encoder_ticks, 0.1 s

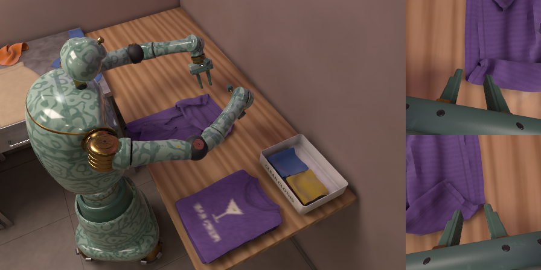R joints 85 18 -62 53 115 -101 -39, 658 -109 901, 4 41 -91, 98 16 11, 37. L joints 84 23 -61 57 116 -102 -39, 655 145 898, 5 -41 -91, -99 13 -11, 37. Torso joints 254. Base. Camera 119 -980 1984, 26 59 -77, 89 -45 -3
3019,2250,1345,2649,3360,894,1601,37,3003,2310,1353,2694,3369,889,1606,37,254,0,0,2048

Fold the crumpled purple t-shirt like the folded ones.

3023,2229,1338,2633,3370,863,1571,37,3007,2296,1345,2676,3374,869,1595,37,254,0,0,2048
